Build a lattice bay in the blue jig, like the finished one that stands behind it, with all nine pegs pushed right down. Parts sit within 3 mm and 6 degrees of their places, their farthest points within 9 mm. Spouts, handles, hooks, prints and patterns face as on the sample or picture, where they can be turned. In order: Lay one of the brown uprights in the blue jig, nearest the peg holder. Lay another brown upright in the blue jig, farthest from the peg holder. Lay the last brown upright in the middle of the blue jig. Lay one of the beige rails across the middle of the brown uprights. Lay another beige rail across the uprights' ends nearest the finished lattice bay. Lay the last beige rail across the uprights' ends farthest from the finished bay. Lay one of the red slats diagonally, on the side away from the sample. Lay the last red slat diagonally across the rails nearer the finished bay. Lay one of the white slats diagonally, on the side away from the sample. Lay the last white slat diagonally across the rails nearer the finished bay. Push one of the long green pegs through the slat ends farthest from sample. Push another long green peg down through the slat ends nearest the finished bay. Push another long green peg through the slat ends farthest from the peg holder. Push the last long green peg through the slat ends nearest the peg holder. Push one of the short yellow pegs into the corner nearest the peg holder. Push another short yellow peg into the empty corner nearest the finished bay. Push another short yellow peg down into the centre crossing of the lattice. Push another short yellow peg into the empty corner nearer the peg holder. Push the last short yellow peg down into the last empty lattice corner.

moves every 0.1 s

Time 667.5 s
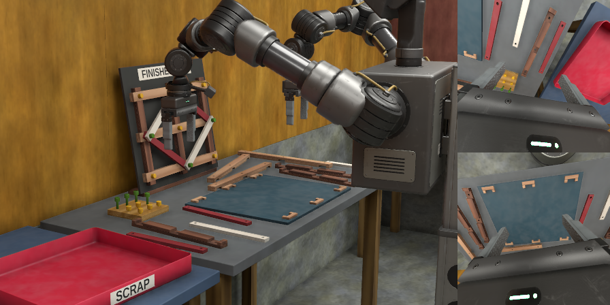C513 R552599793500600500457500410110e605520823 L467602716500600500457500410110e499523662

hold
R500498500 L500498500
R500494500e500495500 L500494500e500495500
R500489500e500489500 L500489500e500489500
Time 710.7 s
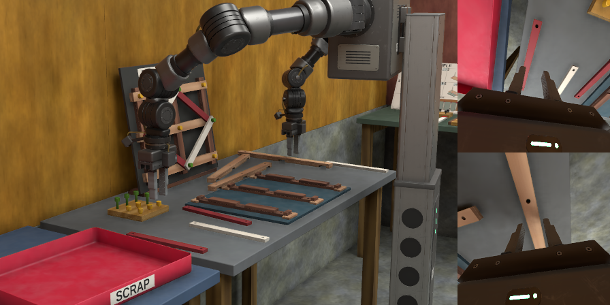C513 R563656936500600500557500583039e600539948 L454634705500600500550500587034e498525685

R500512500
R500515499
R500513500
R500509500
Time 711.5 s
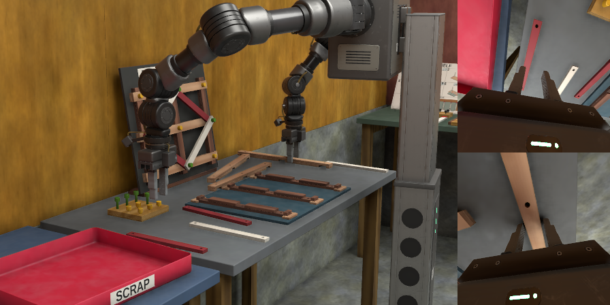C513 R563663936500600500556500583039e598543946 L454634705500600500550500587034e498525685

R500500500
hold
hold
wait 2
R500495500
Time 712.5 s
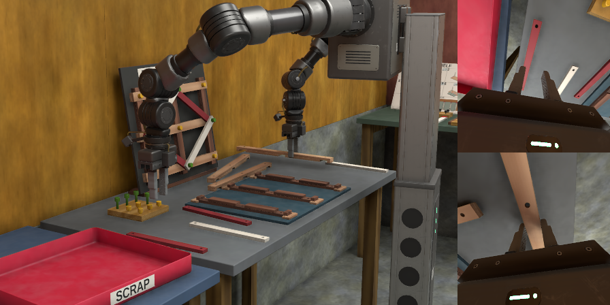C513 R562656933500600500553500585029e599539948 L454634705500600500550500587034e498525686

R500484459500484500500
R499490453500481500500
R498495453500481500500e477502492
R497497452500481500500
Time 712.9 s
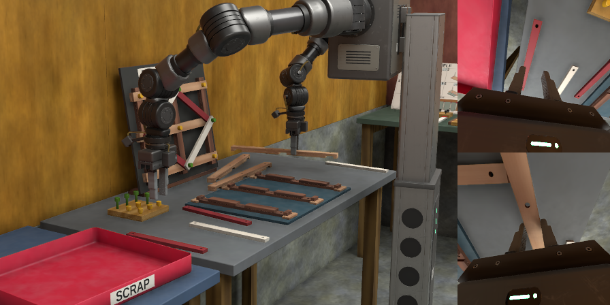C513 R562651915500600500530500595029e594538946 L454634705500600500550500587034e498525686

R495497451500480500500
R495497451499481500500
R493497451499481500500
R492497451500481500500e459508475
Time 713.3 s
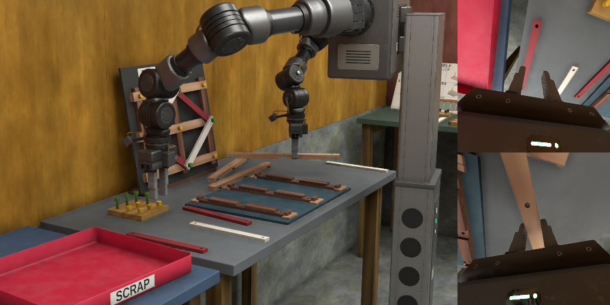C513 R560650895500600500502500600029e581542939 L454634705500600500550500587034e498525686

R490497451500480500500e455507469
R489496451500481500500
R488496450500481500500
R487496449500480500500
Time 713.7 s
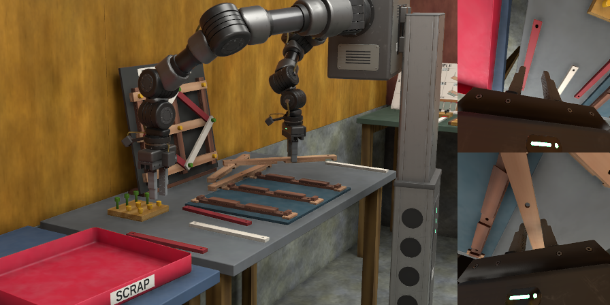C513 R556649874500600500474500597029e563545925 L454634705500600500550500587034e498525686

R487497449500480500500
R486497450500481500500
R485496449500481500500
R484496449500481500500e468499449
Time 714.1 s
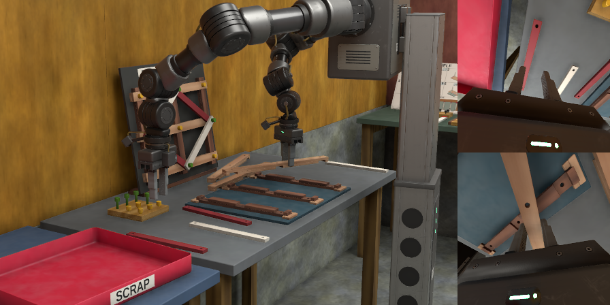C513 R550647853500600500448500585029e548547906 L454634705500600500550500587034e498525686

R485496450499481501500
R485497450499480501500
R485499451500481500500
R486503454500483500500
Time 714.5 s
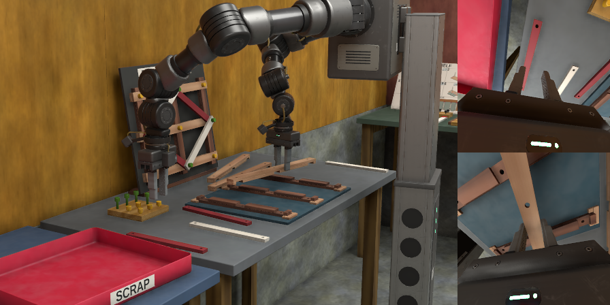C513 R544647832500600500426500567029e538547885 L454634705500600500550500587034e498525686

R488507459499485501500
R492513472499489501500
R495517484500493501500
R498516493
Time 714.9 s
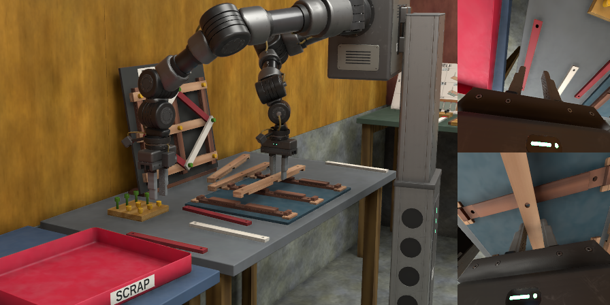C513 R540652819500600500416500554029e536551871 L454634704500600500550500587034e498525686

R499511498
hold
R500501500
hold
hold
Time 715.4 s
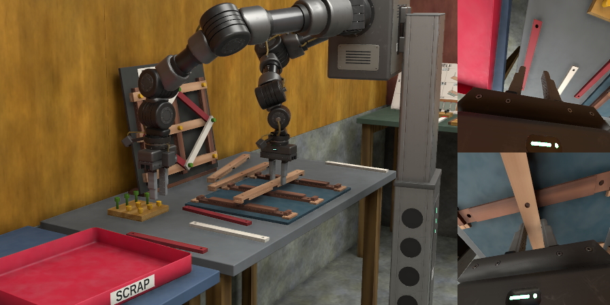C513 R540655818500600500415500553029e537553870 L454634705500600500550500587034e498525686

hold
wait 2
R500503501
R501506500500500499500
R501508500
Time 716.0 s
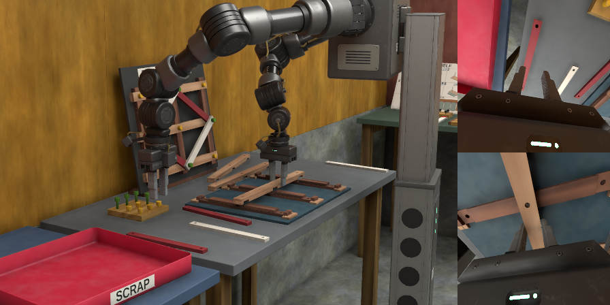C513 R540656819500600500415500553029e537554870 L454634705500600500550500587034e498525686

R500508500
R500509500e506512503
R501509500e507514504
R501508501e506511503
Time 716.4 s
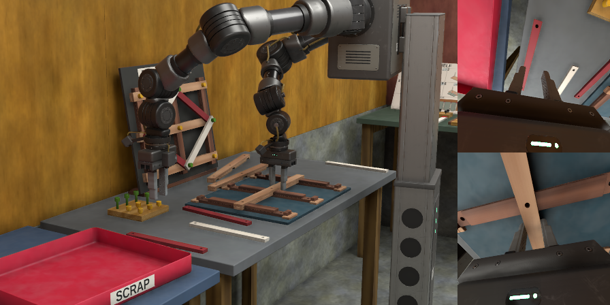C513 R540660818501600500415500553029e539558870 L454634705500600500550500587034e498525686

R500507501
hold
R500503500500500500500
hold
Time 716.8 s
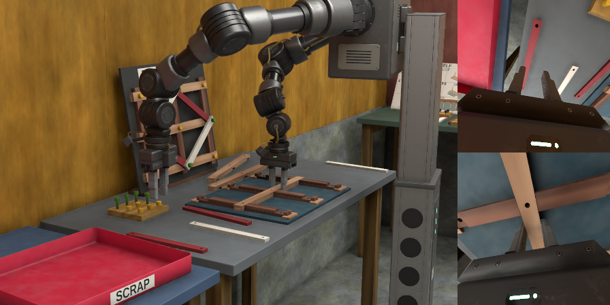C513 R540661818500600500415500553029e540559871 L454634704500600500550500587034e498525686

hold
R500502500500500500510
R500501500
hold
